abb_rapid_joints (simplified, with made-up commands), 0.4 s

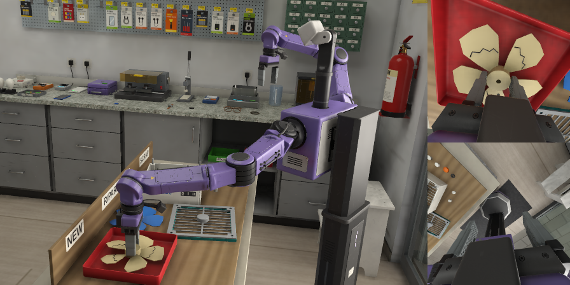R joints 154 34 65 94 96 128 -171, 408 -119 450, 0 0 -100, 0 -100 0, 94. L joints 116 106 64 54 -64 -103 22, 229 821 57, 0 0 -100, 65 -76 0, 47. Torso joints 721. Base. Camera -708 1564 787, 62 -73 -31, -75 -66 5
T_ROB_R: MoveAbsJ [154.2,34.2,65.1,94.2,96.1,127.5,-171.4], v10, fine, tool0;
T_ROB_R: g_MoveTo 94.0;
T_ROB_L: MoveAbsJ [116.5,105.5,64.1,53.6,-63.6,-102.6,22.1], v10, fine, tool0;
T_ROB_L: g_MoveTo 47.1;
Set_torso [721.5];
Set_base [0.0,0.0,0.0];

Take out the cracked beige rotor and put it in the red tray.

T_ROB_L: MoveAbsJ [116.2,105.1,61.2,53.0,-63.0,-99.1,20.3], v40, fine, tool0;
T_ROB_L: g_MoveTo 37.1;
